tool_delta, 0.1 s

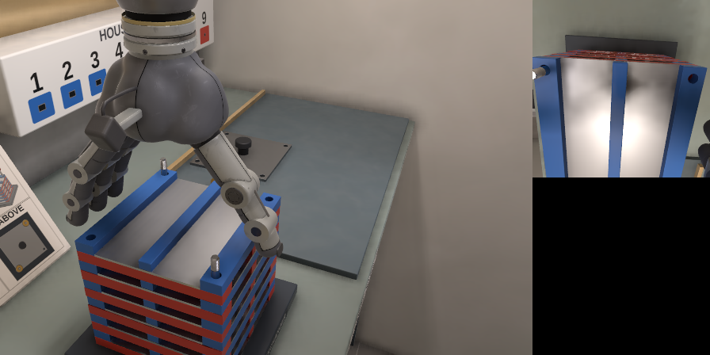R -84 285 392, 0 100 0, -94 0 35, 152, tips 0 -104 169, 30 98 173, 0 97 174, -30 98 174. Base. Camera 462, 2 51 86, 100 -4 0

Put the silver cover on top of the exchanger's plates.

R500500500t500503501i500501499m500502499r500501499 B500500500
